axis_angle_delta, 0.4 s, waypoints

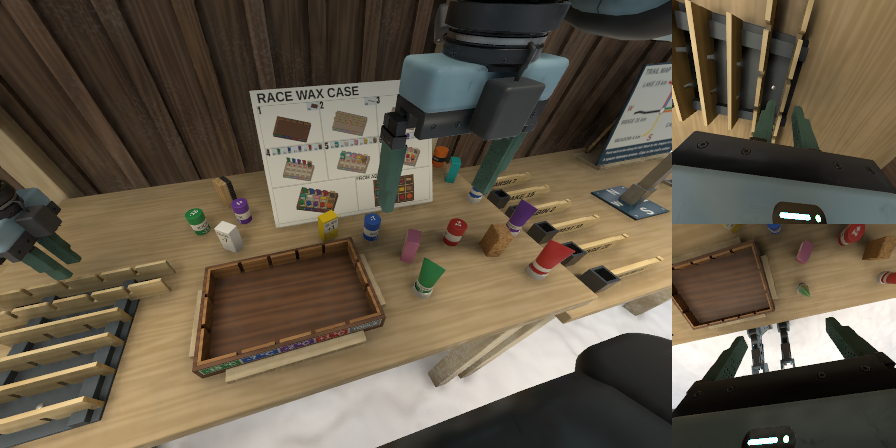R 390 -186 266, 0 0 -100, 0 -100 0, 110. L 570 358 85, 0 -1 -100, 100 1 0, 24. Base. Head -16 45. Camera 214 -22 425, 68 -19 -71, -27 -96 0

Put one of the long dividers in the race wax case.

right position: 0.0 0.0 0.0
left position: 0.1 0.5 -4.8; rotation: 0.67 0.08 -0.74 0.7
